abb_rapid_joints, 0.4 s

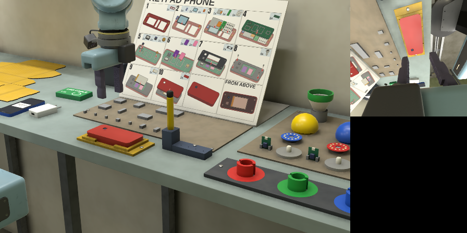R joints -12 23 -36 126 10 44 40, 429 -114 118, 0 0 -100, -100 0 0, 40. Torso joints 525. Base. Camera -332 -830 421, 76 56 -34, 59 -81 -2
MoveAbsJ [-12.5,22.8,-36.2,125.7,10.3,44.0,39.6], vmax, fine, tool0;
g_MoveTo 40.2;
Set_torso [524.9];
Set_base [0.0,0.0,0.0];

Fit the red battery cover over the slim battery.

Stop;
